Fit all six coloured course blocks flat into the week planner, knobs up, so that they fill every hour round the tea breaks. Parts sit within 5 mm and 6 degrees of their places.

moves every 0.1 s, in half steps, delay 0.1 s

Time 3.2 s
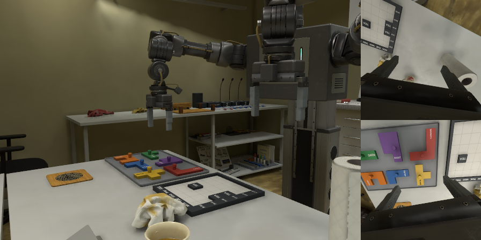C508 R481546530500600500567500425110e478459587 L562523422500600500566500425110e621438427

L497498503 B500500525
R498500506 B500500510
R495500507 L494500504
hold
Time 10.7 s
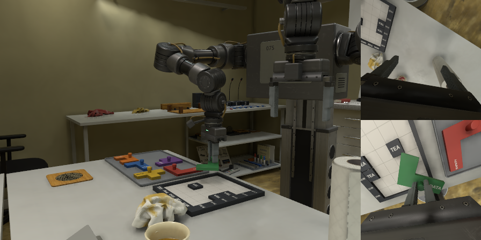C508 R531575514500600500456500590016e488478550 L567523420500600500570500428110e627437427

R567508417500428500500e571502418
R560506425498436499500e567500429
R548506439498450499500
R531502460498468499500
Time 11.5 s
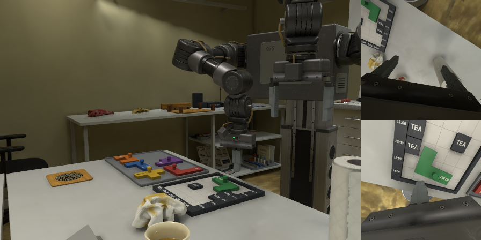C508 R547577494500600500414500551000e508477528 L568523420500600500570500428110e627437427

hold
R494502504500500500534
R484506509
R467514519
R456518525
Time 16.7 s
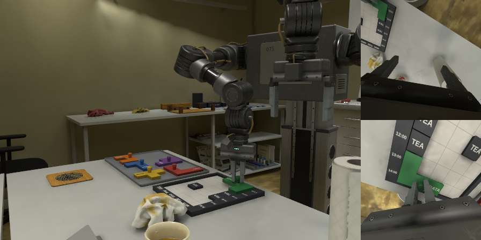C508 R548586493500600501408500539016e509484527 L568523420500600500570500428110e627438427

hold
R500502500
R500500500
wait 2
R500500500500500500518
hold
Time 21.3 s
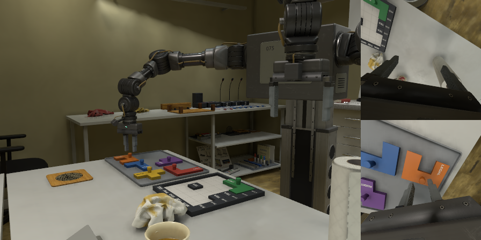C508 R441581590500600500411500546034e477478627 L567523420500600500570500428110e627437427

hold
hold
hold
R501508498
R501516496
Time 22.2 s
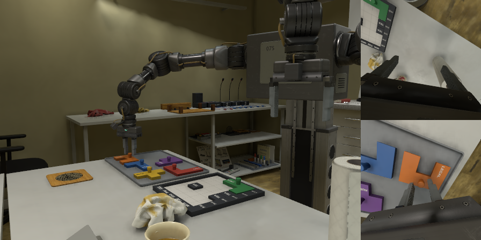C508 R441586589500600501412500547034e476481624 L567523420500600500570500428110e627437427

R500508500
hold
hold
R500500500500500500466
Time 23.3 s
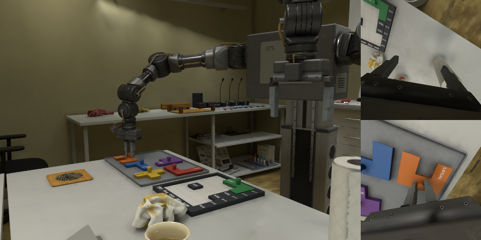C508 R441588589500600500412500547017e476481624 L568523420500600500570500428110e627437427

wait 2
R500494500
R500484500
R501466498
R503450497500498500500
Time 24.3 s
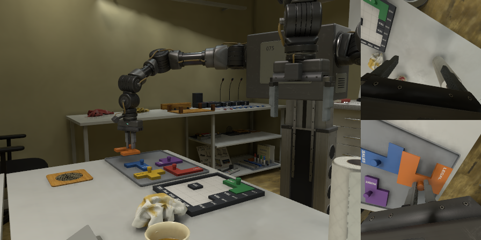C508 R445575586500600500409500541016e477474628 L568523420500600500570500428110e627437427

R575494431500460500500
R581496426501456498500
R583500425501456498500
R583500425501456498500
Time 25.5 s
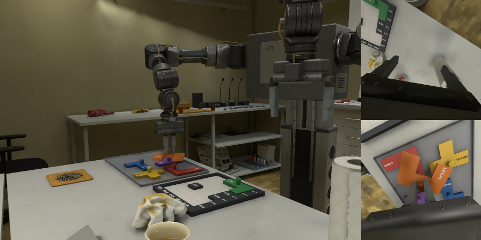C508 R493573542500600500412500453016e474474588 L568523420500600500570500428110e627437427

R584506428500454500500e522502395
R581508426498456499500
R581510425498456499500
R581510426500458500500
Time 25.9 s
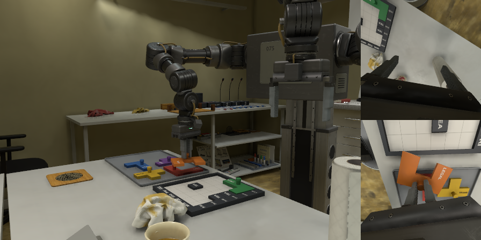C508 R509575527500600500431500427016e480475567 L568523420500600500570500428110e627438427

R572508438500462500500
R558506450500470500500
R537504467498480499500
R517502483500490500500
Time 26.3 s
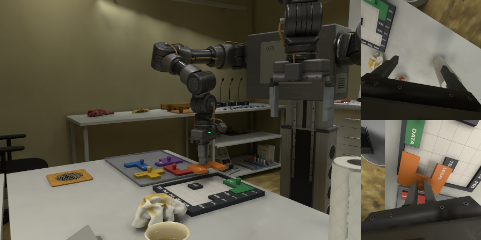C508 R523577515500600500451500413016e487477552 L568523420500600500570500428110e627438427

hold
hold
hold
R502500501
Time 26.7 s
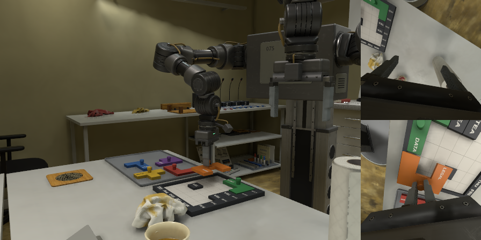C508 R524577514500600500453500412016e487478551 L567523420500600500570500428110e627438427

hold
R500502500
R498510499
R498518499
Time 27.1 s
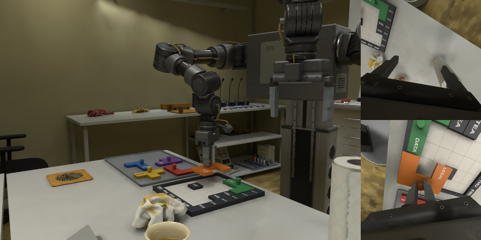C508 R524578514500600500453500412016e488478551 L568523420500600500570500428110e627438427

R500528500
R500528500498500499500
R500528500
R499524502
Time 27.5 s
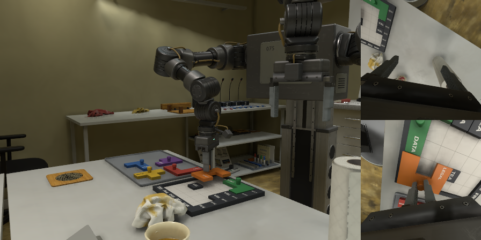C508 R524583514500600500454500411016e488483551 L568523420500600500570500428110e627438427

R499520502
R501514503
R501512503
R501508503
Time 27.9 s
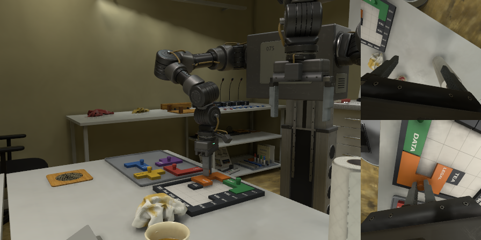C508 R524587514500600500453500411016e488485551 L568523420500600500570500428110e627438427

R499504502
hold
hold
R500500500500500500518
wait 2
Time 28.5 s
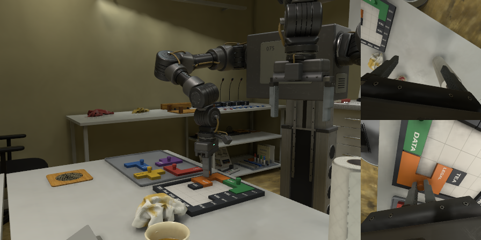C508 R524587514500600500453500411016e488486551 L568523420500600500570500428110e627438427

hold
hold
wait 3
R500494500
R499486502
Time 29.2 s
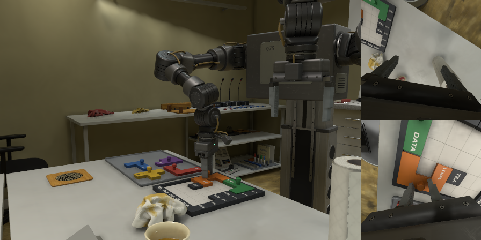C508 R524587514500600500453500411034e488486551 L568523420500600500570500428110e627438427

R497468501
R495456502500502500500e494462504
R477454508500506500500e487456516
R456462515502510501500
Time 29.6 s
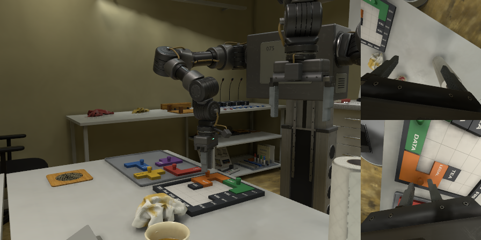C508 R522580515500600500452499412034e486479553 L568523420500600500570500428110e627438427

R431478522502518501500
R414492528500522500500
R401500534500526500500
R399500533500526500500
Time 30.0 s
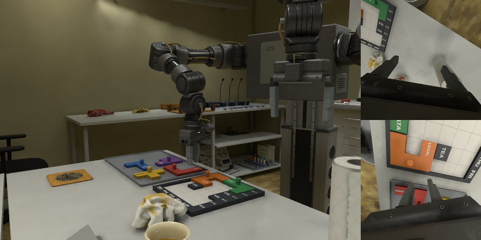C508 R506577520500600500440500420034e480476565 L567523420500600500570500428110e627438427

R397500532500526500500
R397500532500526500500
R397506532500526500500
R401512532500526500500
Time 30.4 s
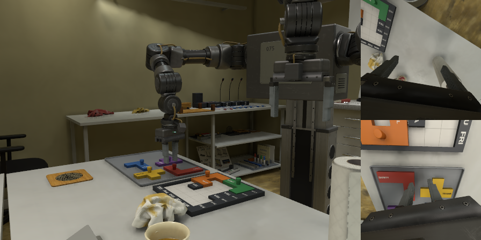C508 R485577527500600500426500432034e476476578 L568523420500600500570500428110e627438427

R414518528500522500500
R431520522499518502500
R456514513499512502500
R477508508
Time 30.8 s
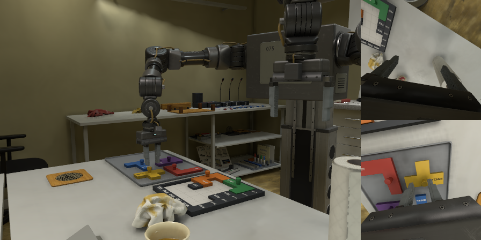C508 R470581532500600500418500443034e475478583 L567523420500600500570500428110e627438427

R492502503
hold
hold
R501508498
R501516498
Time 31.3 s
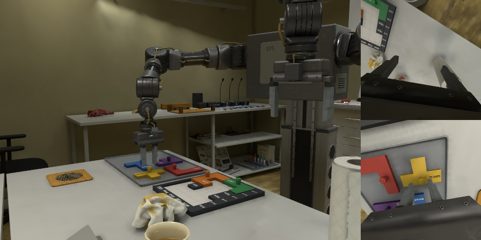C508 R469581532500600500418500443034e475479583 L568523420500600500570500428110e627438427

R502524501
R500526500
R500524500
R500518500
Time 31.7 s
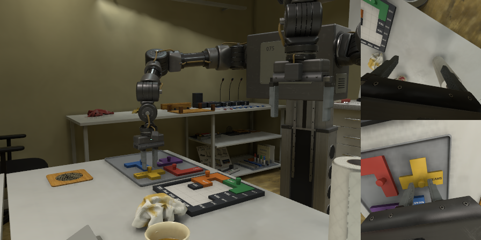C508 R469586532500600500418500443034e475482582 L568523420500600500570500428110e627438427

hold
hold
hold
R500500500500500500466
hold
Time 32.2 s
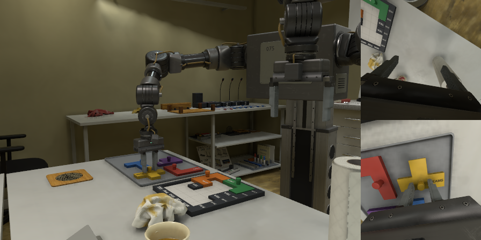C508 R469588532500600500418500443034e475483582 L568523420500600500570500428110e627438427

hold
hold
hold
hold
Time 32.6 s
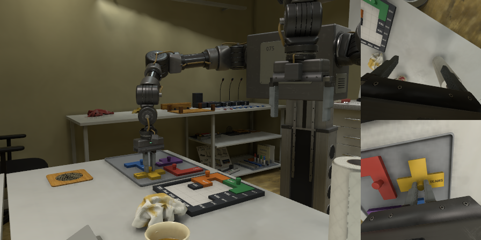C508 R469588532500600500418500443016e475483582 L568523420500600500570500428110e627438427

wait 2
R500494500
R500486500
R503466499e497470501
R505448498500504500500e496462505
R518440492500512500500
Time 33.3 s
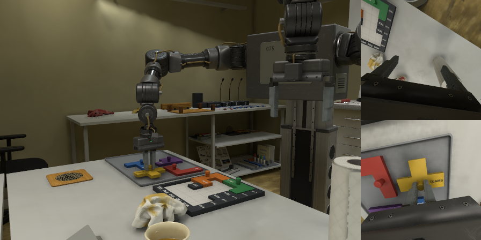C508 R469585532500600500418500443016e475481582 L567523420500600500570500428110e627438427

R534444483500522500500
R559460470500540500500
R581478457501556498500
R599492446501568498500
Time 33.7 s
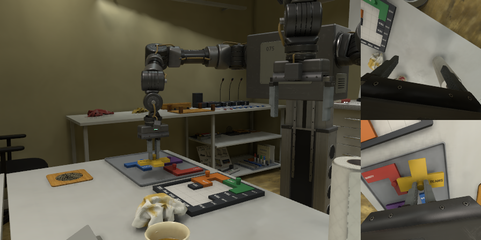C508 R476574529500600500410499457016e475475582 L568523420500600500570500428110e627438427

R604498444500572500500
R608502444500574500500
R608500444500574500500e531518422
R609502442501574498500e538506414
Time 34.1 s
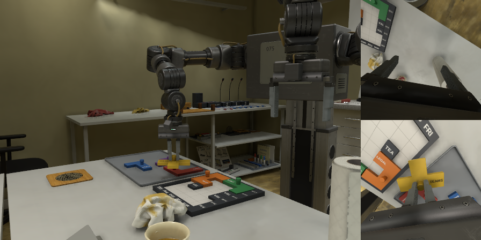C508 R499573516500600500401500511016e480479565 L568523420500600500570500428110e627438427

R607502441500574500500e547498407
R608508444500574500500e550506410
R606510445500574500500e559502411
R593516455500566500500e556512423
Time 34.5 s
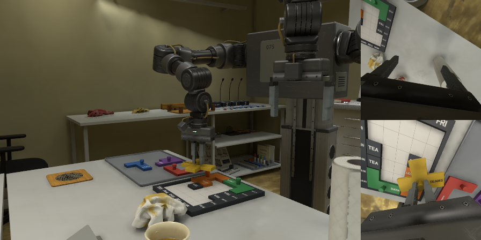C508 R521575504500600500419500558016e491480547 L568523420500600500570500428110e627438427

R572508460498552499500e547508441
R547512478498534499500e528518468
R525502486498518499500
R508502497500506500500
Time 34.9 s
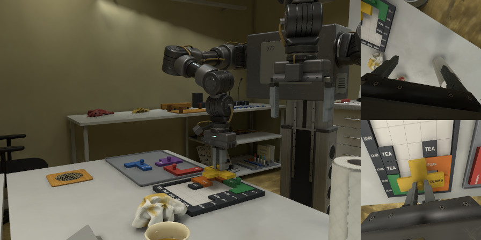C508 R534577497500600500442500581016e498482538 L568523420500600500570500428110e627438427

hold
hold
hold
R500506500500502500500
R498514499
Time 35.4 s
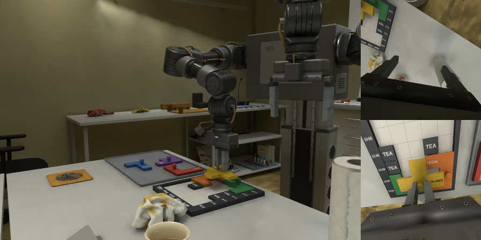C508 R535577497500600500443500582016e498483538 L568523420500600500570500428110e627438427

R500524500
R500530500
R500528500
R500524500
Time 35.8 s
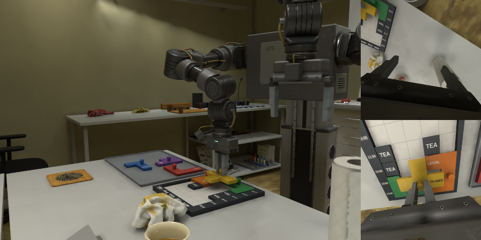C508 R534582497500600500443500582016e499487538 L568523420500600500570500428110e627438427

R501520503
R501518503
R499514502
R501512503
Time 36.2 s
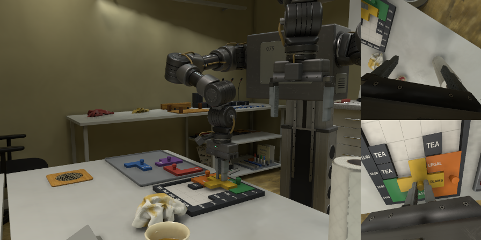C508 R535586497500600500443500582016e499490538 L568523420500600500570500428110e627438427

hold
hold
hold
R502500501500500500518
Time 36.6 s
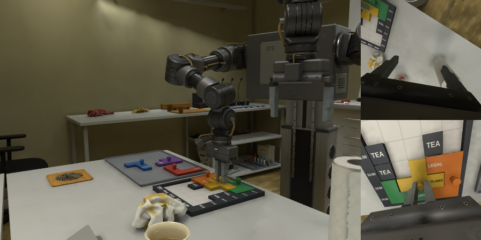C508 R534587497500600500443500582016e499490538 L568523420500600500570500428110e627438427

hold
hold
hold
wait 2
R500494500
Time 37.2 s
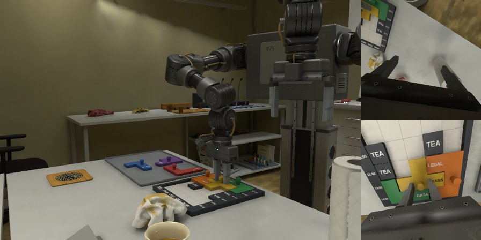C508 R535587497500600500443500582034e499490538 L568523420500600500570500428110e627438427

R499486502
R497468503
R495456507500502500500
R485454522500510500500
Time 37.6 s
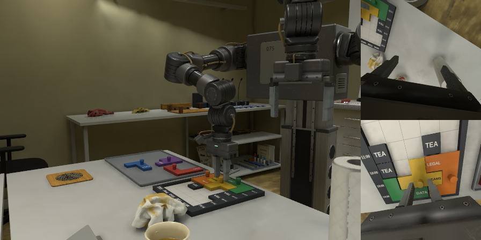C508 R534583498500600500443500582034e499488538 L568523420500600500570500428110e627438427

R472464543500522500500
R457478567501532498500
R445492584501540498500
R437500595500546500500e445484586
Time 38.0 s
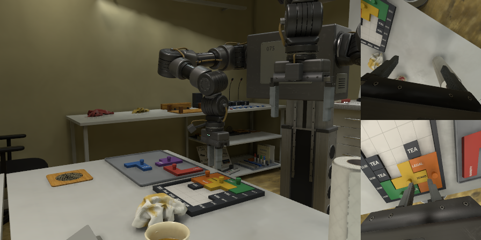C508 R526577510500600500462500592034e488484550 L568523420500600500570500428110e627438427

R435500599500548500500e446470593
R435498599500548500500e452478599
R437500600503548499500e457494608
R434500601502548501500e463498615
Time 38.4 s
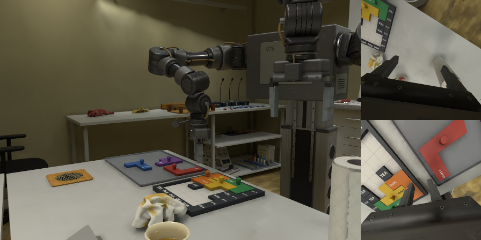C508 R513577530500600500495500600034e478480571 L568523420500600500570500428110e627437427

R435502599500548500500e470496619
R434504601500548500500
R435506599500548500500
R436508597500548500500
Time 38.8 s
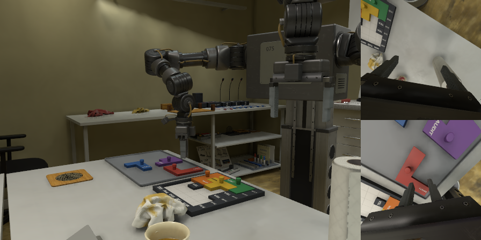C508 R500577550500600500529500596034e473480597 L567523420500600500570500428110e627438427

R438516598500548500500
R444518588502542501500
R455516570502534501500
R472510543500520500500
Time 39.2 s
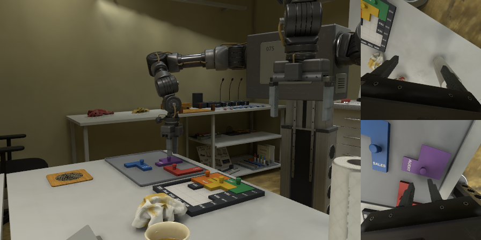C508 R490580566500600500553500585034e474481615 L567523420500600500570500428110e627438427

R485504522500510500500
hold
hold
hold
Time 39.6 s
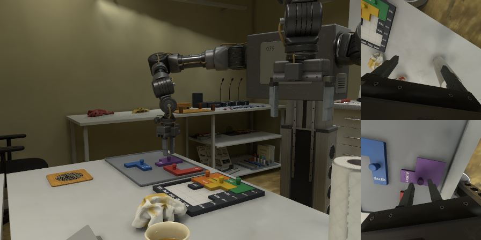C508 R487581571500600500559500581034e476481622 L568523420500600500570500428110e627438427

hold
R500508500
R500516500
R500524500
R500526500
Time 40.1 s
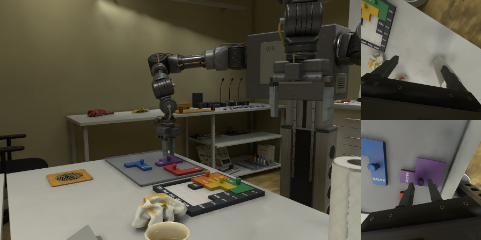C508 R487583571500600500559500581034e475483621 L568523420500600500570500428110e627438427

R500524500
R500518500
hold
hold
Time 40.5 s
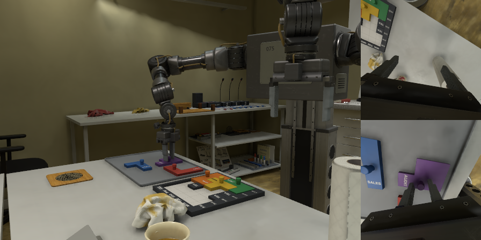C508 R487588571500600500559500581034e476485620 L567523420500600500570500428110e627438427

R502500501
R502500501500502500466
hold
R500500500500500500500
hold
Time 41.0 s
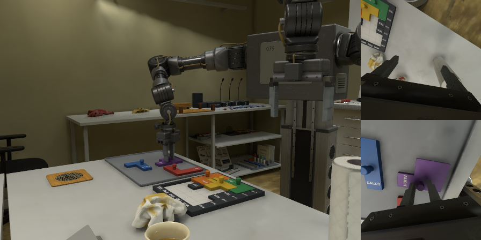C508 R487588571500600500560500580017e476485620 L568523420500600500570500428110e627438427

hold
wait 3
R500494500
R500486500
R500466500
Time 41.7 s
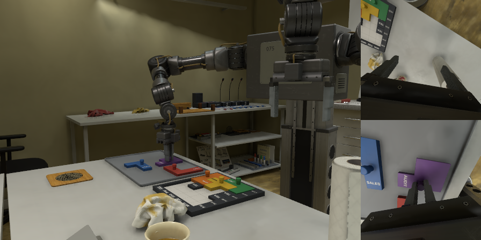C508 R487587571500600500559500580016e476485621 L567523420500600500570500428110e627438427

R501450498500498500500
R502440490500488500500
R503442482500476500500
R504458467500460500500
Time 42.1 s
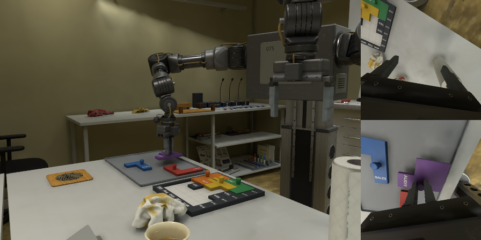C508 R487577570500600500555500583016e475479622 L568523420500600500570500428110e627438427

R508478454502444501500
R509494445502432501500e490488434
R510498442500428500500
R510498442500428500500
